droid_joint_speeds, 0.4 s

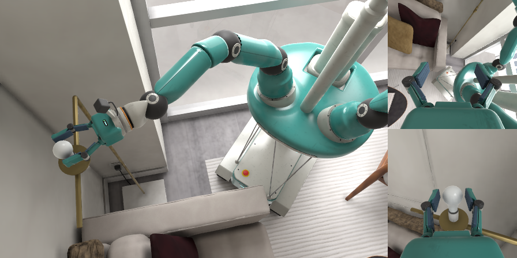R joints 4 34 53 67 -20 92, 770 -429 1396, 91 -41 5, -41 -91 0, 56. L joints 28 -9 87 36 95 118, 366 289 1335, 36 -72 -59, -67 -64 37, 96. Torso joints 580. Camera 800 -40 2063, -33 -23 -91, -56 83 -1

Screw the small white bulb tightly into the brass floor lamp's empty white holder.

[0.32, -0.02, -0.19, -0.11, 1.12, 0.17, 0.41, 0.00, 0.00, 0.00, 0.00, 0.00, 0.00, 0.00, 0.000]
